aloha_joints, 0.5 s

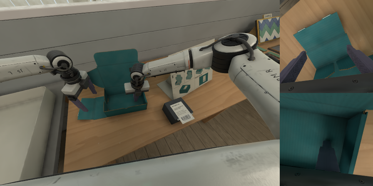R joints 91 14 -116 85 -93 59 -111, 497 -32 816, 13 6 -99, 9 -99 -5, 0. L joints 95 45 -107 97 -88 76 -53, 479 233 886, 0 0 -100, 97 -24 0, 111. Torso joints 376. Base. Head -8 52. Camera 142 -11 1339, 61 -9 -79, -14 -99 0
[1.660, 0.786, -1.874, 1.691, -1.535, 1.326, -0.922, 0.87, 1.589, 0.240, -2.018, 1.483, -1.623, 1.033, -1.946, 0.00, 0.376, 0.000, 0.000, 0.000, -0.140, 0.908]

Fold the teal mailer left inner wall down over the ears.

[1.674, 0.885, -1.892, 1.743, -1.604, 1.331, -1.279, 0.37, 1.563, 0.231, -2.033, 1.466, -1.634, 1.016, -1.948, 0.00, 0.375, 0.000, 0.000, 0.000, -0.140, 0.908]
